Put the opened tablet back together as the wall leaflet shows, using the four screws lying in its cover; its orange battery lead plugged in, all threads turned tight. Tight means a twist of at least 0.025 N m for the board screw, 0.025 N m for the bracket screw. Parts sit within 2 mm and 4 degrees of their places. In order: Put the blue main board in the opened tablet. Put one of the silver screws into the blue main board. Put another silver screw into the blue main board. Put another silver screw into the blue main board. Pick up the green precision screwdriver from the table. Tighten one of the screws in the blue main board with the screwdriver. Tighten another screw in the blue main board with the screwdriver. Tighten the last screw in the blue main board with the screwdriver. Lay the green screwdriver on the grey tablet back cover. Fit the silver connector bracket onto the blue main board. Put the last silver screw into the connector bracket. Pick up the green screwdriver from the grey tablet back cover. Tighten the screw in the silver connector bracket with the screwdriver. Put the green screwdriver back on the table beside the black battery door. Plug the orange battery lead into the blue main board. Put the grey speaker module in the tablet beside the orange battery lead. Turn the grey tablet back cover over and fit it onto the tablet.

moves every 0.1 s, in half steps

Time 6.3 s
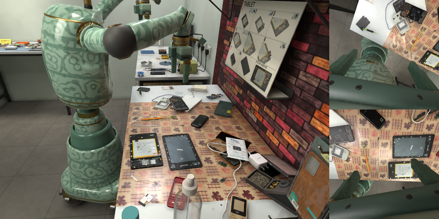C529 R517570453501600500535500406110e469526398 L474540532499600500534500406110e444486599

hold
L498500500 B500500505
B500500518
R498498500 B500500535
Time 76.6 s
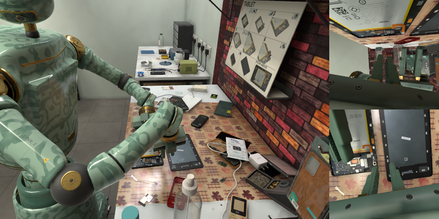C529 R507625396501595533594488532023e451590330 L487620400508542409594467493007e448601513

R551496504479432483500e539480563 L526484550504550410500
R549496502479434483500 L526490550504550410500
R549496502479434483500 L528492550503552408500
R551494502481434483500 L531492552503552408500
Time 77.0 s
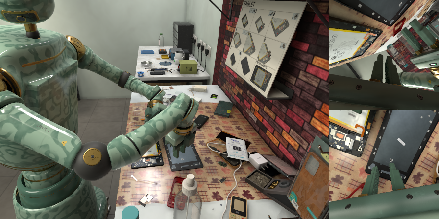C529 R517625397500598518566486574023e459585343 L493618411502540408547419465007e447599517

R553496502481432483500 L533494553503552408500
R553496502479432481500 L533494553503550408500
R549500502481436481500 L535494551503550408500
R547504502481438483500 L537492553503550406500
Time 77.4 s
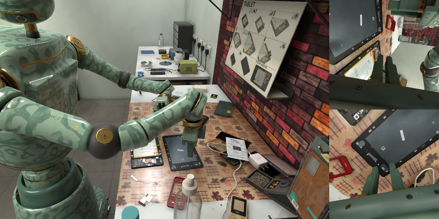C529 R528624398506600506522493597023e463579355 L501617422496542409473412460007e446600518

R541516501484448486500 L539492550503550408500
R535524500488460488500 L539492552505550408500
R520534499494476491500 L541492552505550408500
R506536499 L538490547505546416500
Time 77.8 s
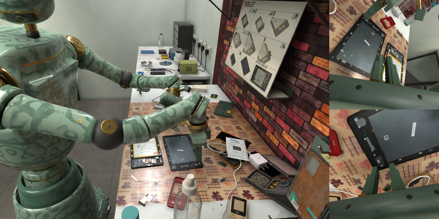C529 R534630398512599501496500600023e464577361 L510615433494547412414452480007e449598516

R500526498500500498500 L525494528503530447500
L510498511501510480500
L500498502
hold
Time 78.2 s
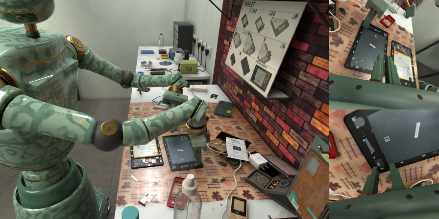C529 R534632398512599500497500600023e463579362 L512615436494549413406467488007e450598515

R500500500500498500488
R504506497500488500500
R505512495500480500500
R503512495500484500500
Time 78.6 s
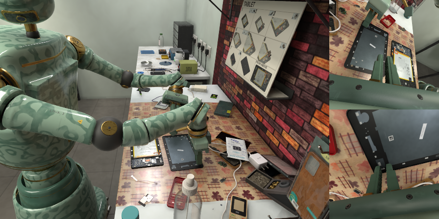C529 R535634397512599501487500599011e464579362 L512615436495549413407467487007e450598515

R500508500
R498504500
R498502500
hold
hold
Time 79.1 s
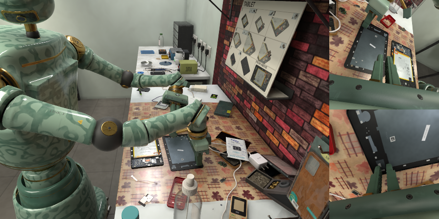C529 R535635397512599502486500599011e463579362 L512615436495549413407467487007e450598515

hold
R498500500500500500497
hold
R498500500500500500497
hold
